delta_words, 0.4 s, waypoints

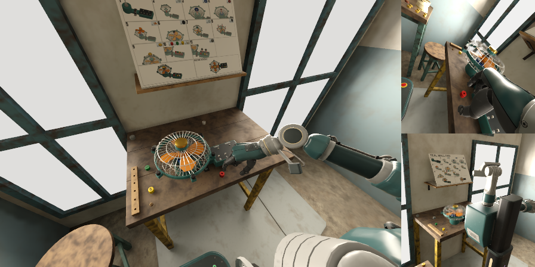R 114 434 285, -24 97 -1, -96 -24 12, 35, tips 15 13 125, 15 81 126, 7 44 75, -10 40 66, -21 39 59. Base. Head -21 43. Camera 498, -1 66 75, 100 2 0

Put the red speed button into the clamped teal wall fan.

R left 16 up 5 away 5 tipaway 24 ccw 32 tipleft 1 close 12t500508500i500491500m500500500r500500501l500500500
